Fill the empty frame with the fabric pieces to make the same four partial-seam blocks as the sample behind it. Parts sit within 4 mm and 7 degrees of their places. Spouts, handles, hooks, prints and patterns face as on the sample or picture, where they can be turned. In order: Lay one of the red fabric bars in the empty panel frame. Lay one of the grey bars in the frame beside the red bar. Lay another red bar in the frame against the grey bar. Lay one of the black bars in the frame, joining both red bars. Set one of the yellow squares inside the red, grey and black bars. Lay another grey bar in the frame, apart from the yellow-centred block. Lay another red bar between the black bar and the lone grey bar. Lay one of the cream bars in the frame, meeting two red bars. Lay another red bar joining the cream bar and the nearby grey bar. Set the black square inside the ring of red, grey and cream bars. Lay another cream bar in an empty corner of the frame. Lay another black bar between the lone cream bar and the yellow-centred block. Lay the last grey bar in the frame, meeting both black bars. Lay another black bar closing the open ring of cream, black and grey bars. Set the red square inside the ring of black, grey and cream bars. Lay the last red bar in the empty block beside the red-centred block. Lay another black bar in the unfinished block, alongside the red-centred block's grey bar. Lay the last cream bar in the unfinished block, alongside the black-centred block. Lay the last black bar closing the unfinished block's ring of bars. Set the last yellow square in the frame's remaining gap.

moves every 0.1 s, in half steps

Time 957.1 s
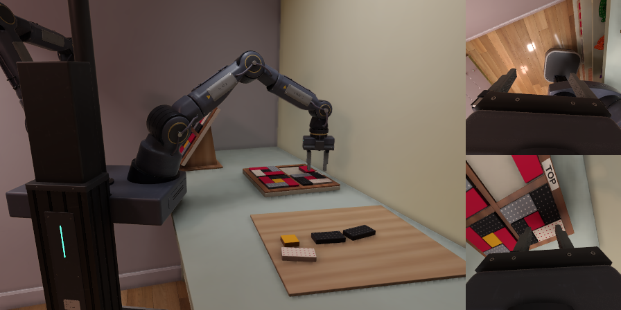C514 R580587551500600500599500486049e513491539 L339528589500600500599500487110e321456514

R506498390500534500500
R506498388500536500500
R506498394500534500500e509494469
R506498390500534500500e511500469
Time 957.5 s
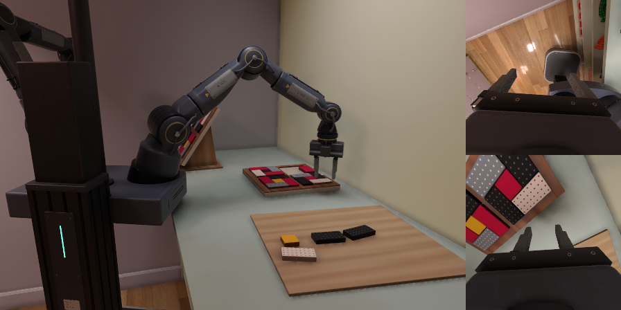C514 R582588527500600500592500461049e515488531 L339529589500600500599500487110e321456514

R508496388500536500500
R508496390500536500500
R506498388500534500500
R506500390500534500500
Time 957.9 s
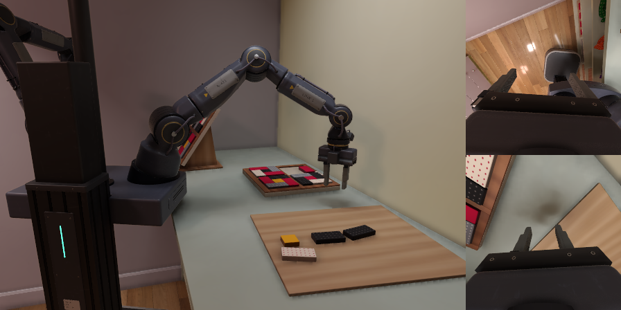C514 R584587503500600500578500438049e518489522 L339528589500600500599500487110e321457514

R506498390500534500500
R506498394500534500500
R506498392500534500500
R506500388500536500500
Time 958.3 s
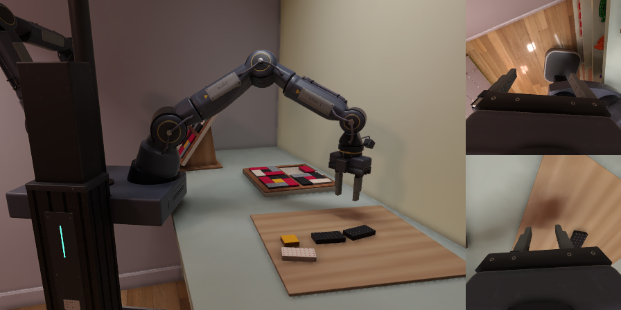C514 R585587483500600500562500422049e522493512 L339528589500600500599500487110e321457514

R506502392500534500500
R506504392498532500500
R507512400498524500500e522544452
R506520416500516500500e520548456
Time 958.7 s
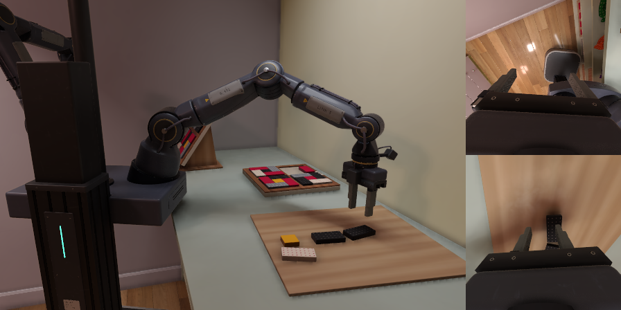C514 R587589460500600500543500410049e527501501 L339528589500600500599500487110e321456514

R503522448
R498520474500502498500
R499510492
hold
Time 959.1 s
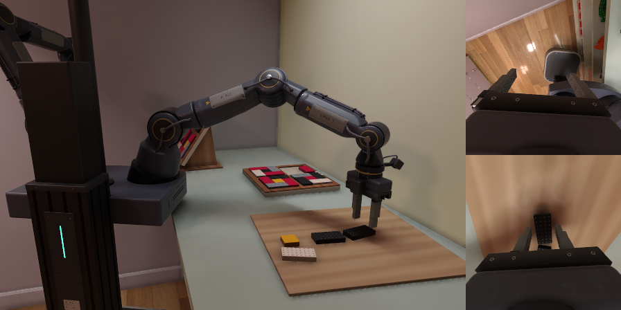C514 R588593453500600500540500408049e529506496 L339528589500600500599500487110e321456514

hold
hold
R498510502
R496520502
R496524502
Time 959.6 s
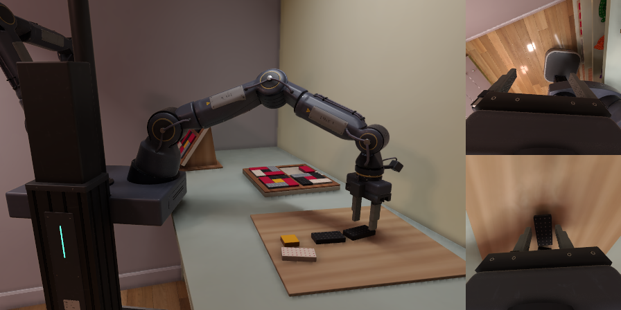C514 R587596453500600500540500408049e529507496 L339528589500600500599500487110e321456514

R498518500
R498512500
R498508500500500500485
hold
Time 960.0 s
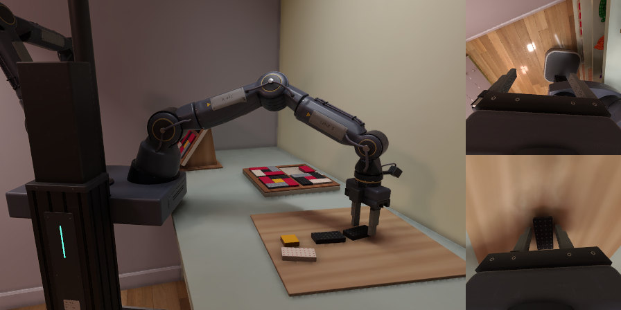C514 R587599453500600500540500408049e530509496 L339528589500600500599500487110e321456514

R498500500
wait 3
R498498500500500500493
hold
R498498500500500500504
hold
R498496500
